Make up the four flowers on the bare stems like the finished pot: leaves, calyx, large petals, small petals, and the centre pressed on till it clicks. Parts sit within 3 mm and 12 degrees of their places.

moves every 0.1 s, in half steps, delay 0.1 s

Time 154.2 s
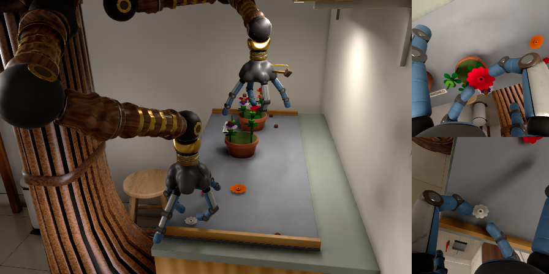C524 R485661464500600500583500445043t500469662i646500657m500531663r354500658e425545392 L543614561500600500526500403044t500534664i621500675m500470663r379500675e521516658

L442512586500484500500e461504579
L441522588502482502500e459512579
L442532582502482502500
L449538567500482500500t500496497m500504498
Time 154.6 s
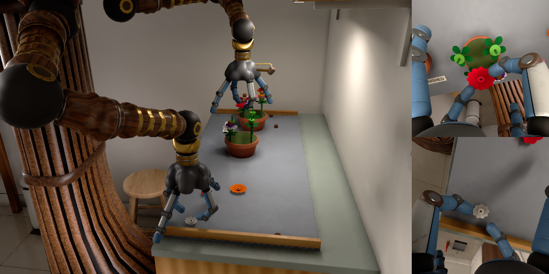C524 R485660464500600500583500445043t500469662i646500657m500531663r354500658e425545392 L531618580500600500538500408044t500534664i621500675m500470663r379500675e512516675

L456542550500482500500
L473534530502488502500
L488524512
L495512503
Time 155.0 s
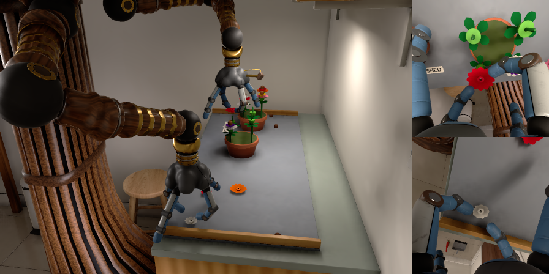C524 R485661464500600500583500445043t500469662i646500657m500531663r354500658e425545392 L524626589500600500548500412045t500533663i621500675m500469664r379500675e506520685

L498504500500500500500
hold
L498498502
R498500502
R500508502 L498502502
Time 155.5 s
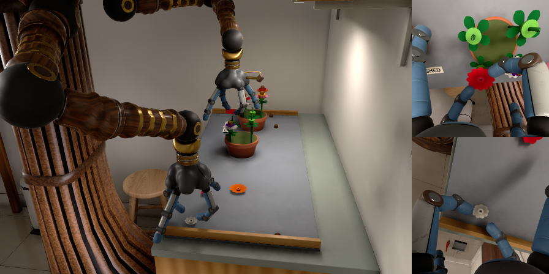C524 R485661464500600500583500445043t500469662i646500657m500531663r354500658e426545392 L524627589500600500548500412045t500533663i621500675m500469664r379500675e506521685

R500516502 L498508502
R498516502 L498508502
R498512500 L498508502
R498508500 L498508502
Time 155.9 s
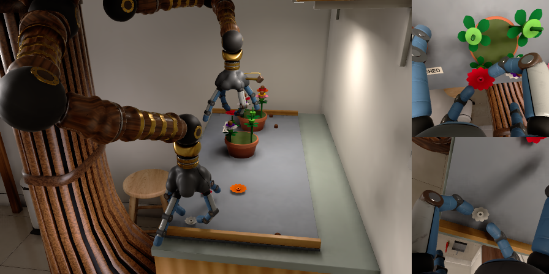C524 R485664465499600500583501445043t500469662i646500657m500531663r354500658e426547393 L524629589500600500548500412045t500533663i621500675m500469664r379500675e506522685

R498506500 L498508502
R498502502 L498510502
L498514502
L498516502
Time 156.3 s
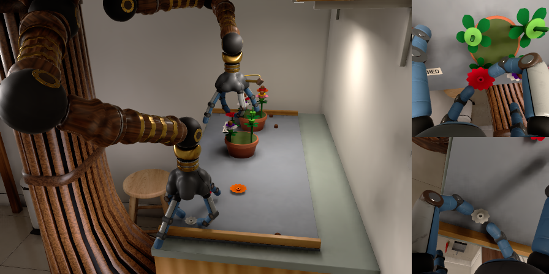C524 R485665464500600500583500445043t500469662i646500657m500531663r354500658e426548393 L523631589500600500548500412045t500533663i621500675m500469664r379500675e507523685

L498516502
L498514502
L498510500
hold
